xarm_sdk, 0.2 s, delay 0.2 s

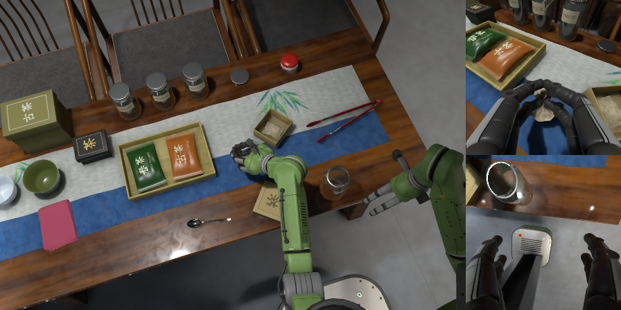R 352 -156 172, 7 9 -99, 14 -99 -8, 126, tips 18 -74 147, 18 74 147, -18 74 147, -18 -74 147. L 648 195 73, 66 39 -64, 50 -86 0, 0, tips 18 5 147, 18 -5 148, -18 -9 148, -18 8 148. Camera 139 300 1275, 39 -6 -92, -29 -96 -6
right.set_servo_cartesian([352.5, -156.1, 171.6, -175.4, -4.6, 7.9])
right.set_gripper_position(850)
right.move_thumb(18.4, -73.8, 146.7)
right.move_index(18.4, 73.6, 146.7)
right.move_middle(-18.4, 73.6, 146.7)
right.move_ring(-18.4, -73.6, 146.7)
left.set_servo_cartesian([647.8, 194.6, 73.4, -179.9, -50.0, 30.3])
left.set_gripper_position(0)
left.move_thumb(18.4, 5.2, 147.4)
left.move_index(18.4, -5.2, 147.8)
left.move_middle(-18.4, -8.7, 148.0)
left.move_ring(-18.4, 8.4, 148.0)

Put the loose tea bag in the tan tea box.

right.set_servo_cartesian([352.4, -156.3, 171.6, -175.4, -4.7, 7.9])
left.set_servo_cartesian([665.3, 123.4, 101.4, -180.0, -47.4, 26.2])
left.move_thumb(18.4, -11.3, 138.7)
left.move_index(18.4, 19.0, 135.0)
left.move_middle(-18.4, 16.8, 135.1)
left.move_ring(-18.4, -16.7, 134.9)
